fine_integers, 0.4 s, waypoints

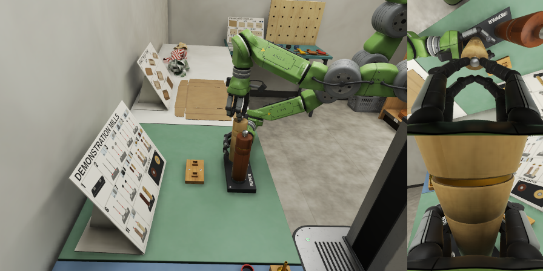R 631 -17 900, 48 87 -11, 88 -48 0, 24, tips 18 -20 146, 18 20 147, -18 20 147, -18 -20 147. L 626 -67 1024, 0 0 -100, 47 88 0, 14, tips 19 14 146, 18 -16 146, -18 -6 143, -18 6 143. Base. Camera 787 821 1480, -4 -85 -52, -100 2 5
63122,-1668,90030,-16675,-9878,-14905,2374,1842,-1993,14638,1842,1981,14668,-1842,2000,14676,-1842,-1996,14673,62553,-6694,102437,-7578,-30476,42,1388,1890,1364,14610,1842,-1624,14630,-1842,-641,14333,-1842,644,14336,0,0,0

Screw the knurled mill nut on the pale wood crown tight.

63122,-1667,90022,-16673,-9875,-14903,2424,1842,-2013,14643,1842,2016,14678,-1842,2030,14696,-1842,-2031,14683,61189,-7587,102433,-20888,-23516,52,0,1872,511,14284,1842,-307,14128,-1842,-291,14158,-1842,263,14186,3,0,0
